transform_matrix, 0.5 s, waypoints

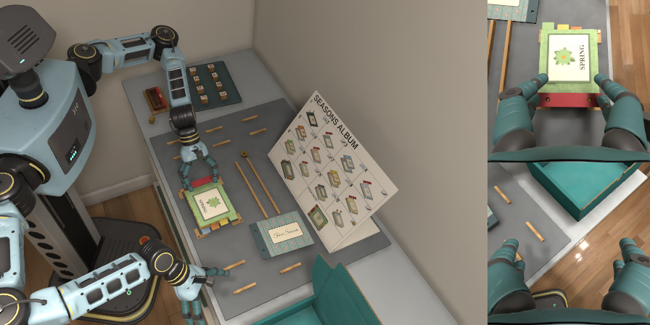R 546 -323 109, 56 -10 -82, -18 -98 0, 112, tips 19 -77 124, 19 77 124, -19 78 124, -19 -77 124. L 445 63 79, 31 -47 -83, -84 -54 -2, 66, tips 19 44 133, 19 -37 133, -19 -54 131, -19 55 132. Base. Camera 630 -654 1132, -5 61 -79, 99 12 4
right matrix: 0.808 -0.176 0.562 0.546 -0.143 -0.984 -0.103 -0.323 0.571 0.003 -0.821 0.109; gripper: 0.112; thumb: 0.019 -0.077 0.124; index: 0.019 0.077 0.124; middle: -0.019 0.078 0.124; ring: -0.019 -0.077 0.124
left matrix: 0.437 -0.844 0.312 0.445 -0.703 -0.536 -0.467 0.063 0.561 -0.016 -0.828 0.079; gripper: 0.066; thumb: 0.019 0.044 0.133; index: 0.019 -0.037 0.133; middle: -0.019 -0.054 0.131; ring: -0.019 0.055 0.132
base: 0.000 0.000 0.000

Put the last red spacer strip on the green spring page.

right matrix: 0.808 -0.176 0.562 0.546 -0.143 -0.984 -0.103 -0.322 0.571 0.003 -0.821 0.110
left matrix: 0.443 -0.844 0.302 0.445 -0.706 -0.536 -0.462 0.063 0.552 -0.009 -0.834 0.067; index: 0.019 -0.037 0.132; middle: -0.019 -0.038 0.133; ring: -0.019 0.039 0.133
base: 0.000 0.000 -0.001
